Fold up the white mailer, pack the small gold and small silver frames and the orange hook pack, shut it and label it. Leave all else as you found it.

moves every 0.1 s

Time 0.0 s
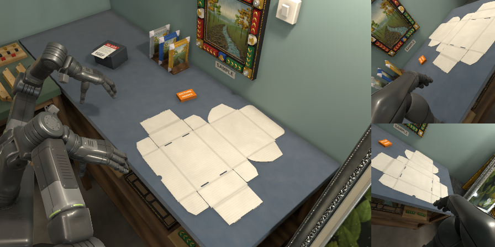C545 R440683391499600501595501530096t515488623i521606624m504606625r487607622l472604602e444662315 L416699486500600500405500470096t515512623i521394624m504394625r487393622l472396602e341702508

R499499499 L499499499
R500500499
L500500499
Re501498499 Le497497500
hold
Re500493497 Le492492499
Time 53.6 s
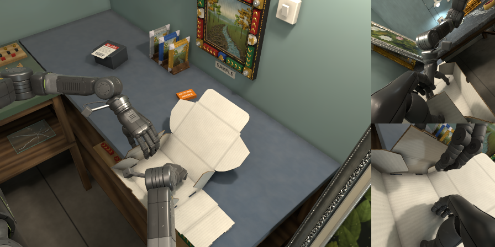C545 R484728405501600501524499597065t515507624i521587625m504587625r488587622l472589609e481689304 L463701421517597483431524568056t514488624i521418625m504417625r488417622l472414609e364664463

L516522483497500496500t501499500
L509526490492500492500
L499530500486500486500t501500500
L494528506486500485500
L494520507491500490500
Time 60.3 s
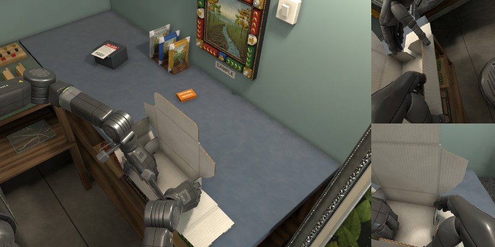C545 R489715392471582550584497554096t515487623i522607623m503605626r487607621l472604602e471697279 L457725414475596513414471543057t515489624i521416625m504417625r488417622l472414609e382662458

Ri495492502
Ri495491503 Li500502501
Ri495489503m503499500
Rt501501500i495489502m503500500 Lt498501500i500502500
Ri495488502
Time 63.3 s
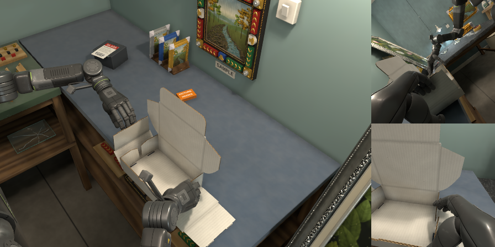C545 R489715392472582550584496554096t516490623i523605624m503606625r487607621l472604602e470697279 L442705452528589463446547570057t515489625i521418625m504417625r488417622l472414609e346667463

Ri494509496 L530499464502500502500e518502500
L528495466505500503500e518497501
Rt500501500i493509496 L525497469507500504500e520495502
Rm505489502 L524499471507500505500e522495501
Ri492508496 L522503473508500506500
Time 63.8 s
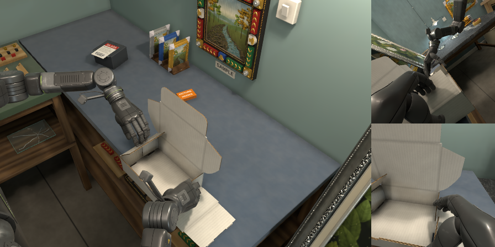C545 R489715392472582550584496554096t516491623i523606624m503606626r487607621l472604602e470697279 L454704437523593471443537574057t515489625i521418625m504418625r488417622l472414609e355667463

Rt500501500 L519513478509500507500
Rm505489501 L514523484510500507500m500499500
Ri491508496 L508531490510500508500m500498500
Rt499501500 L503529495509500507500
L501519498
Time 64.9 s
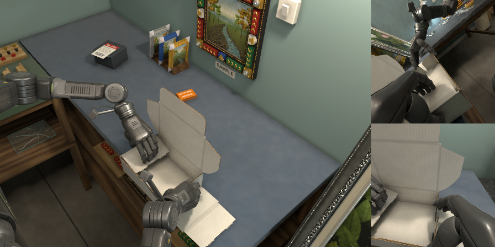C545 R489715392472582550584496554096t515491623i523605624m503605625r487607621l472604602e470697279 L459716432511598486440518578059t515491624i521417625m504416626r488417622l472414609e365667461

Rt500501500 Lm500501500
Ri488509495 Lt501496500
Li500499500
Rm508492501
Ri487508495 L500501500501500501500t500499500i500503500r500503500l500503500
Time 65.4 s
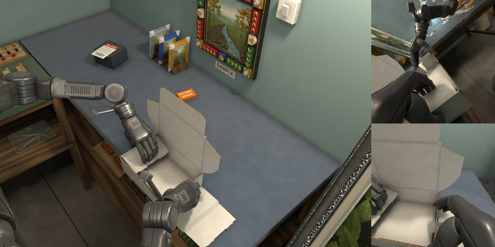C545 R489715392472582550584496554096t515491623i523606624m503606626r487607621l472604602e470697279 L459716432511598486440518578059t515490624i521417625m504416626r488417622l472414609e365667461

L499505501501502501500i500505500r500505500l500504500
L498509502502505501500t499500500m500501500r500505500l500504500
Ri486507495 L497513503502507502500t500492500i500503500m500502500l500503500
Rm509491501 L496512503503506502500
Rt501501500 L497511502503504502500t501492500i500504500m500503500r500502500l500502500
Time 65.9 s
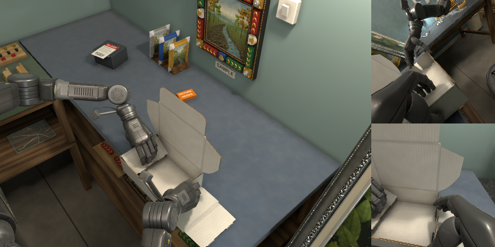C545 R489715392472582550584496554096t515491623i522606624m503606626r487607621l472604602e470697279 L458720433508599487445515582054t515487625i521419625m504417626r488422622l472420609e367668460

Ri486507495 L497509501503502502500t500494499i500505499m500504499r500503500l500503500
Ri486506495m510492500 L498509501503501502500i500506499m500504499r500504500l500504500
Ri485504496 L498508502504500503500t500495500i500506500m500504500r500504500l500504500
Ri485501498 L499507502504500502500t500496500m500503500r500503500l500503500
Ri486498500 L499506502504500502500t500496500i500504500m500503500r500503500l500503500e503495501
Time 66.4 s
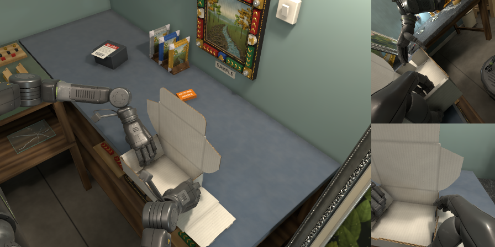C545 R489715392472582550584496554096t516492623i522606623m503606625r487607621l472604602e470697279 L457724434504600493446508584040t516479624i521425625m504423625r488427622l472425609e369668460

Ri486495500 L498506502504500502500t499496500i500505500m500503500r500503500l500503500
Ri486496499m510492501 L498505502504500502500t499495499i500506500m500503500r500503500l500503500
Ri486496499m511492501 L498505502504500503500t500493499m500504500r500503500l500503500
Ri486495500 L499503501504500503500t501492498i500506499m500504499r500504500l500503500
Ri486494500m511493501 L499502501504500503500t501492499i500507499m500504500l500503500
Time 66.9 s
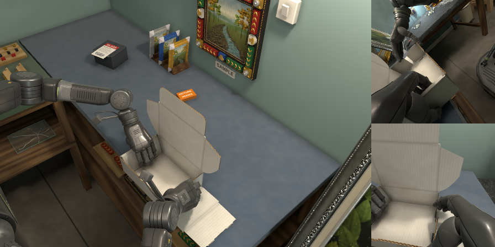C545 R489715392472582550584496554096t516491623i522604624m503605625r487607621l472604602e470697279 L456726435501600499446501584029t515473623i521429625m504429625r488432622l472430609e370666460

Ri486493500m511494501 L499501501504500502500t501492499i500508499m500504500r500503500l500503500
Ri487495499 L498501501503500502500t501491498i500509499m500503500
Ri488495499m512497501 L498502501t501489497i500511498m500504499r500503500l501503500
Rt499501500i488494500 L498502501t501488497i500512498m500504499
Ri488493501m512498501 L498502502500500500500t501487496i500512497m500504499
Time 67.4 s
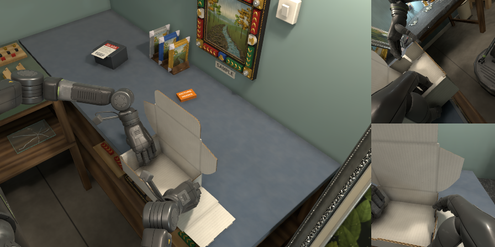C545 R489715392472582550584496554094t516491623i520598626m503602626r487607621l472604602e470697279 L456726435498600503446497584026t515472624i521430625m504432625r488435622l473434609e371665460

Ri488493500m512499500 L497502502498500499500t501485496i500512497r500503499
Ri489497499m512500500 L497501503496500498500t501484495m500503499
Ri489500498m512501499 L497501503495500497500t501483495i499512497
Ri490503498 L498501502495500497500t501482495i499514497m500505499l500501500
Rt500500501 L499501501497500497500t501481494
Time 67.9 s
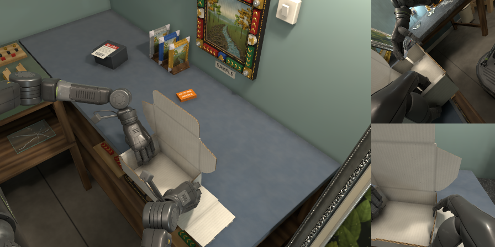C545 R489715392472582550585496553093t515492623i517593627m506607625r487607621l472604602e470697279 L455726436502600497446503584024t515470623i521431625m504433625r488437621l473435609e368667460

Rt500497501i491503498m510497500 Lt501480493i500515496
Rt500496500i491504498m509497500
Ri494505498 Lt501478493i500517495m500506498r500502499
Ri494505498
Ri495506498m508495501 Lt501476492i499518495
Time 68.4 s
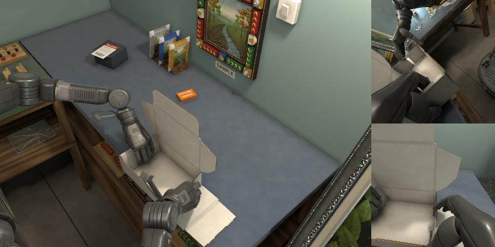C545 R489715392472582550585497553096t515488623i517594627m506608625r487607621l472604602e470697279 L455726436503600496446505584022t516470623i521432626m504434625r488437621l473435609e368667460

Ri496506498 L500501500501500501500t501475491
Ri496506498m507494501 L499501500503500502500
Ri495506498m507493501 L499501500505500503500t502475490i499518494m501506498
Ri495506498m506492501 L499501500506500504500t502473488i499520493m501508497r500502500l500503500
Ri496506498 L499501501505500504500t503472488i500521493
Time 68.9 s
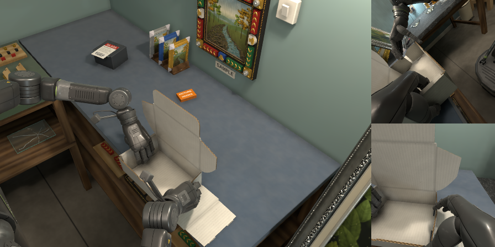C545 R489715392472582550585497553096t515488623i517595626m506609625r487607621l472604602e470697279 L455727437500600500446500584017t515467623i520434625m504436624r488438620l473435609e369666461

Ri496507498m505491501
Ri497507498 L500500500502500501500t504472488i500519494m500506499r500502500l500501500
Ri497508497m504490501 Lt504473487i498518493m500505499l500502500
Ri498508498m504490502 Lt504474488i498519493m500505499r500502500l500503500
Ri498507498m503489502 Lt504472486i499520492m500506498r500503499l500503500
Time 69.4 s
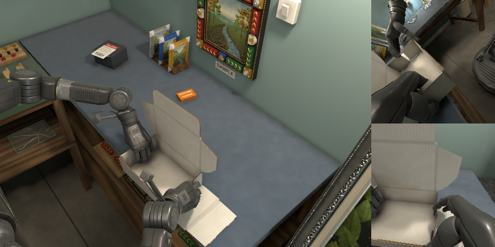C545 R489715392472582550585497553096t515488623i518595626m507609625r487607621l472604602e470697279 L454727437497600505445494584004t514461622i520441624m505442623r488442620l473440609e369665461

Ri498506499 Lt505471485i500520492
Ri499507498m502488502 L501500499499501499500t504470485m500506498l500502500
Ri499508498 L499502499493501496500t502475488i496518493m500504499
Ri500509498m501489502 L497506501485501491500t501480492i496515495m500502500r500499501
Ri499510497m501490501 L496509503479501487500t500484494i496513496m500501500
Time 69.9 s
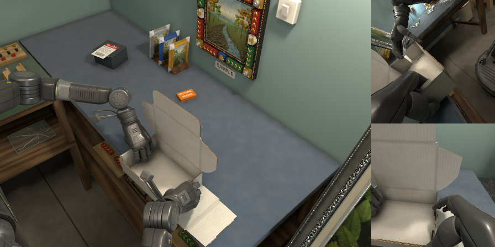C545 R489715392472582550585497553096t515488623i520595626m507607625r487607621l472604602e470697279 L454727437500600500446500584004t516461622i523441625m504444623r488444620l473443609e367667460

Ri499508498 L496512504478500485500t501486495i498511496m500501500
Ri499507498m500492501 L497514502484500489500t501489497
Rm500494501 L499515501t501492497i499511496
Ri497505498 L499516501496501498500t501489496i499508497m500501499
Rm500497500 L498517501i500507498
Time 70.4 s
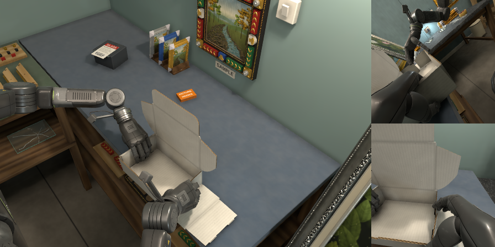C545 R489715391472582550584496554096t515488623i522599626m505602626r487607621l472604602e470697279 L454728437516596477448528580005t516463623i521442624m504443624r488443621l473443609e363674458

Ri497503499m500498500 L498517501t500488496
Ri497501500m501499500 Lt500489497
Ri497499500m501500500 Li499507498
Ri497500500m501501500
Ri497500500
Ri497499500m501502500 Lm500500501
Rm501503500 Li500506498
Rm501504500 L498518502t500494498i500504499
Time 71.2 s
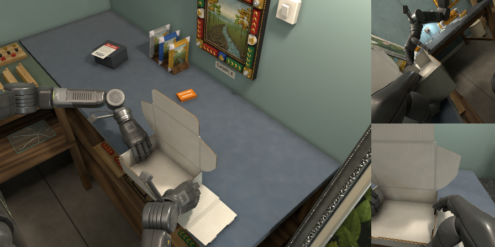C545 R489715391472582550584496554096t515488623i520598626m504604626r487607621l472604602e470697279 L454728437516596476448529580006t516463623i521441625m504443624r488443621l473443609e364675458

Ri497498501 Lt500499500i500501500m500500499e500506497
Ri498498501m501503500 L498517501t500501500i499500500r500499500l500499500
Ri498499500 L498511500500500501500t499502501i500499500m500499499r500498500l500498500
L499505499503500502500t499503501m500498500r500497500l500497500
Ri499502499 L499498498504501503500t499504501i500499500m500498500r500497500l500497500
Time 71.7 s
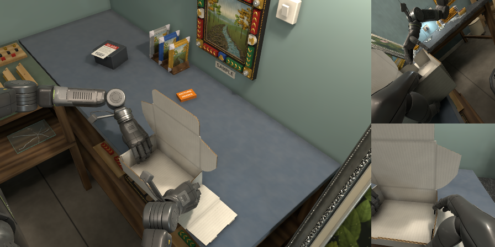C545 R489716392471582550584497554096t515488623i519596626m504607626r487607621l472604602e470697279 L454728438514597479447525581008t517463622i520438625m504441624r488441621l472440609e363673459

Rm501500499 L500494498503501503500t499505501m500498500
L500494498502500501500t499505501i500500499
Ri501503500m500499500 Lm500498500r500498500l500499500
Ri501504499 Lt500502501i501499500m500497501r500497501l500494500
Ri502505498 Lt499502501m500497501r500496501l500494500
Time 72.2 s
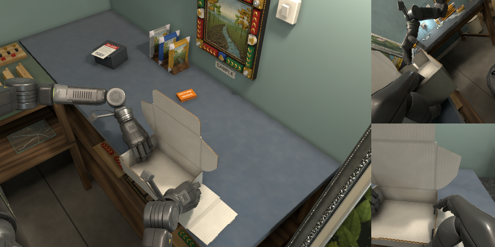C545 R489715392471582550584497554096t515488623i520600626m504607625r487607621l472604602e470697279 L454727437512598482447522582016t516469623i521437624m504438624r487437621l472436609e364672460

Ri501505498m500498500 L499498500500500500500t499502501i500498501
Rm500499500 L503489501505498504500t499502501m500498501
L508478501512494509500
L511468501515493511500t500501500
L508465501512494509500e513469509
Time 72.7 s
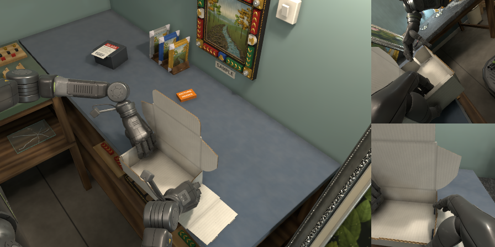C545 R489715392471582550584497554096t515488623i520601626m504606625r487607621l472604602e470697279 L457719438503600496440505580021t515471624i521436625m504435625r487435622l472433609e367665462

L504464501507497505500e508474507
L501463500e502479506
L499473499
hold
L499497500
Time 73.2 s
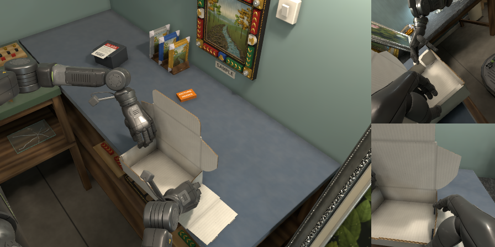C545 R489716392471582550584497554096t515488623i521601626m504606625r487607621l472604602e470697279 L457707439500600500439500579021t515471624i521436625m504435625r487435622l472433609e368657464

hold
hold
hold
L499500497500498500500t500498500i500501500m500502500r500502500l500502500
Ri501505498 L498500495500497500500t500495500i500504500m500505500r500505500l500506500
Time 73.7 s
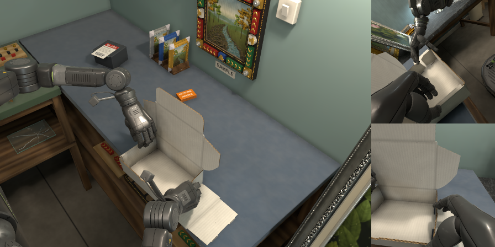C545 R489715392471582550584497554096t515488623i521601626m504607625r487607621l472604602e470697279 L457707438500600500438500578019t515470624i521436625m504436625r487436622l472434609e368657464

Ri500506498 L497500494500496500500
Ri500507498 L497500494500496500500t500496500i500505500m500505500r500505500l500506500
Ri500506498m499500500 L497501494500496500500t500496500i500505500m500505500r500505500l500506500
Ri499505498m500499500 L497501495500496500500t500496500i500505500m500505500r500505500l500506500
Rm500498501 L498503496500497500500t500496500i500505500m500505500r500505500l500506500
